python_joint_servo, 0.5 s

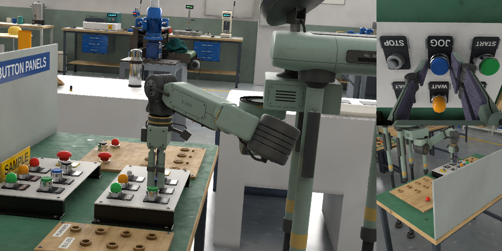R joints -99 99 67 136 67 99 140, 492 151 71, 0 0 -100, 0 100 0, 39. Torso joints 619. Base. Camera 253 1642 532, 11 -97 -20, -99 -12 6
arm.servo_j([-1.732, 1.733, 1.167, 2.368, 1.165, 1.730, 2.436])
arm.gripper.move(0.039)
torso.move(0.619)
base.move(0.000, 0.000, 0.000)

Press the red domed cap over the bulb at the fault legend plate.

arm.servo_j([-1.729, 1.741, 1.148, 2.357, 1.146, 1.740, 2.437])
arm.gripper.move(0.046)
